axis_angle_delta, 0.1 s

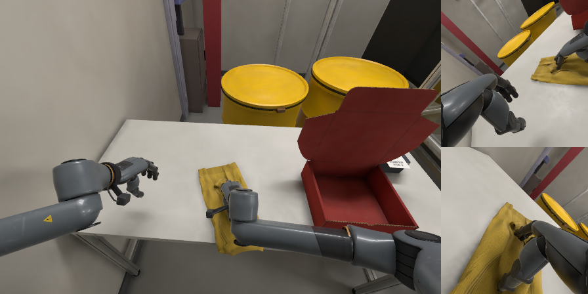R 478 23 18, 1 0 -100, 97 26 1, 96, tips 17 -8 123, 29 106 123, 6 107 124, -18 107 121. L 433 274 163, 9 -3 -100, -97 23 -9, 46, tips 17 -15 123, 26 -78 125, 6 -78 125, -15 -78 121. Base. Head 7 46. Camera 129 10 669, 69 8 -72, 12 -99 0

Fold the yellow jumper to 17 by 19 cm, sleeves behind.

right position: -0.2 -0.2 -0.5; rotation: -0.02 0.12 -0.99 4.0; gripper: 9.6; thumb: 0.1 0.0 0.0; index: 0.0 0.0 0.0; middle: 0.0 -0.2 0.1; ring: 0.0 -0.1 0.0
left position: 0.1 0.0 0.0; gripper: 4.6; thumb: 0.0 0.0 0.0; index: 0.0 0.0 0.0; middle: 0.0 0.1 0.0; ring: 0.0 0.1 0.0
base: 0.0 0.0 0.0
